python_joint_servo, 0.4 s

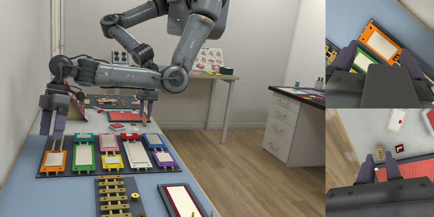R joints 67 -3 -120 108 -70 -31 -66, 191 24 876, 0 0 -100, 100 -4 0, 26. L joints 19 16 -6 80 1 -91 26, 567 390 927, 13 30 -95, 45 -87 -21, 94. Torso joints 637. Base. Camera 475 1273 1276, -27 -92 -27, -96 25 10
right.servo_j([1.169, -0.052, -2.092, 1.878, -1.214, -0.534, -1.158])
right.gripper.move(0.026)
left.servo_j([0.338, 0.285, -0.112, 1.398, 0.021, -1.590, 0.458])
left.gripper.move(0.094)
torso.move(0.637)
base.move(0.000, 0.000, 0.000)

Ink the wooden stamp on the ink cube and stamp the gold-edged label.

right.servo_j([1.138, -0.052, -2.122, 1.823, -1.164, -0.551, -1.215])
